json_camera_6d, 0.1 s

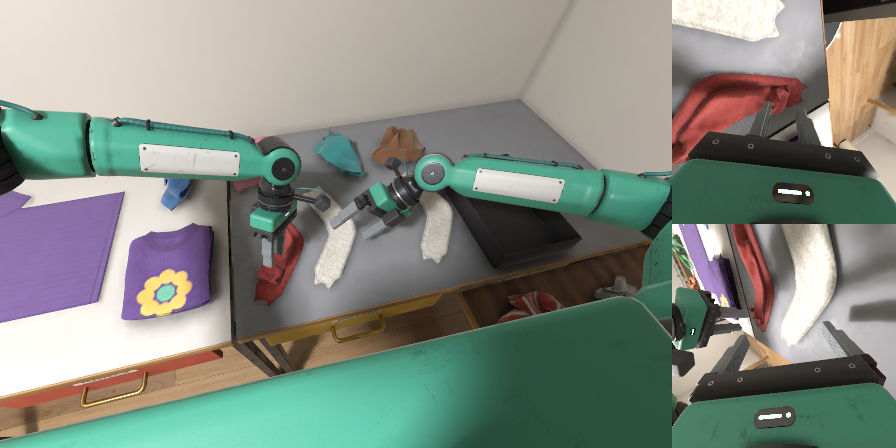R 38 11 647, -72 53 45, 63 23 74, 109. L -132 66 615, -13 85 51, -29 46 -84, 36. Base. Head -12 54. Camera 1412, 0 -59 -81
{"right": {"position": [0.038, 0.011, 0.647], "rotation": [-0.292, -0.814, 0.502, 0.630, 0.231, 0.741], "gripper": 0.109}, "left": {"position": [-0.132, 0.066, 0.615], "rotation": [0.948, 0.260, -0.182, -0.287, 0.459, -0.841], "gripper": 0.036}, "base": [0.000, 0.000, 0.000], "head": [-0.211, 0.942]}

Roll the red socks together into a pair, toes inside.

{"right": {"position": [0.038, 0.011, 0.646], "rotation": [-0.292, -0.814, 0.502, 0.631, 0.230, 0.741], "gripper": 0.109}, "left": {"position": [-0.134, 0.068, 0.607], "rotation": [0.948, 0.260, -0.182, -0.297, 0.527, -0.796], "gripper": 0.036}, "base": [0.000, 0.000, 0.000], "head": [-0.212, 0.942]}
